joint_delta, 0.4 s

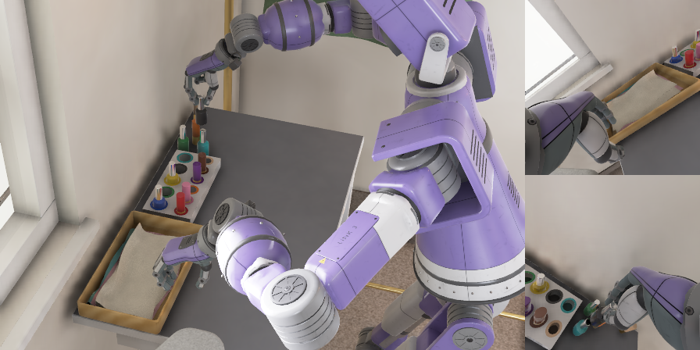R joints 84 59 -77 86 58 -50 35, 586 -330 161, 0 0 -100, 100 0 0, 7, tips 16 34 124, 24 57 125, 7 55 125, -10 43 56. L joints 75 64 -85 123 29 -63 74, 441 214 118, 1 0 -100, -100 0 -1, 42, tips 15 -18 124, 21 -75 125, 4 -75 125, -12 -76 122. Torso joints 495. Base. Camera 66 1254 1281, 17 -76 -63, -97 -25 4

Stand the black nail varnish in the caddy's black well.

R517412479513427447608493t501511497i499494498m499494497r500500500 L500500500500500500500501t500500501i500500501m500500500r500500500 B500500500
